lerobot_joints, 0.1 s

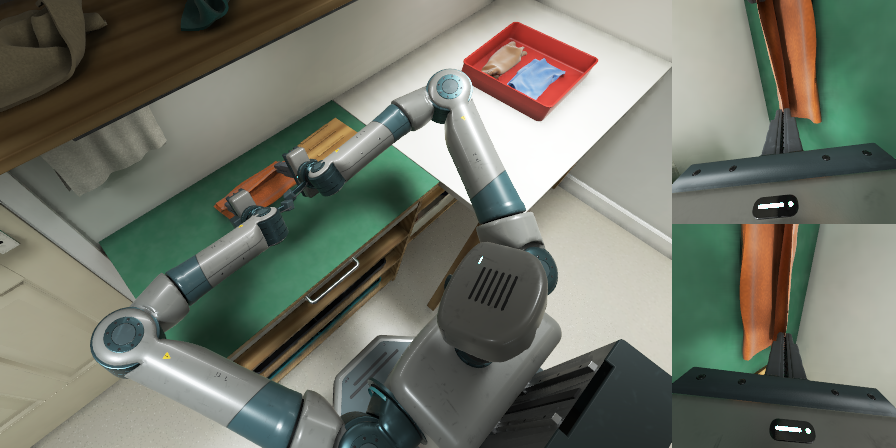R joints 113 26 -115 114 45 -72 13, 738 -90 53, 82 -1 -58, 58 0 82, 3. L joints 103 30 -102 117 42 -80 5, 724 93 49, 82 -1 -58, -58 0 -82, 2. Torso joints 457. Base. Camera 101 275 903, 38 -36 -85, -68 -74 0
{"right_j1.pos": 113.1, "right_j2.pos": 25.6, "right_j3.pos": -114.8, "right_j4.pos": 113.9, "right_j5.pos": 45.4, "right_j6.pos": -71.6, "right_j7.pos": 12.9, "right_grip.pos": 2, "left_j1.pos": 103.1, "left_j2.pos": 29.6, "left_j3.pos": -101.9, "left_j4.pos": 116.9, "left_j5.pos": 41.8, "left_j6.pos": -80.3, "left_j7.pos": 5.4, "left_grip.pos": 2, "t1.pos": 457.2, "forward.pos": 0.0, "left.pos": 0.0, "turn_left.pos": 0.0}

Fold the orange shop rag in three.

{"right_j1.pos": 113.4, "right_j2.pos": 25.8, "right_j3.pos": -114.6, "right_j4.pos": 115.6, "right_j5.pos": 45.9, "right_j6.pos": -72.7, "right_j7.pos": 13.7, "right_grip.pos": 4, "left_j1.pos": 103.3, "left_j2.pos": 29.7, "left_j3.pos": -101.7, "left_j4.pos": 118.4, "left_j5.pos": 42.4, "left_j6.pos": -81.5, "left_j7.pos": 6.0, "left_grip.pos": 2, "t1.pos": 457.3, "forward.pos": -0.1, "left.pos": 0.0, "turn_left.pos": 0.0}
